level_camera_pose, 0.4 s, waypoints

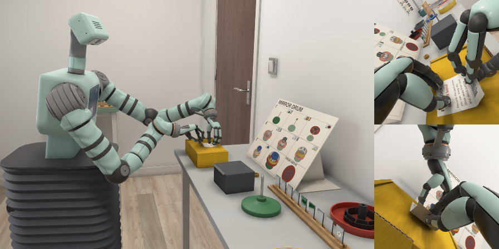R 57 423 1409, 61 77 20, 75 -64 16, 0, tips 13 32 104, 18 42 105, 4 46 104. L 113 436 1422, -13 97 -18, -56 8 82, 21, tips 13 -22 105, 17 -56 105, 4 -56 105. Base. Camera 515, 0 24 97, 100 0 0
R514606602561577520575436516000t500500500i500500500m500500500 L528609606487597482444508582021t500500500i500500500m500500500 B500500500

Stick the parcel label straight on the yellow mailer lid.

R515606603535593513591463520024t500487500i500517501m500509501 L528610605487597481444508582022t500501500m500500501
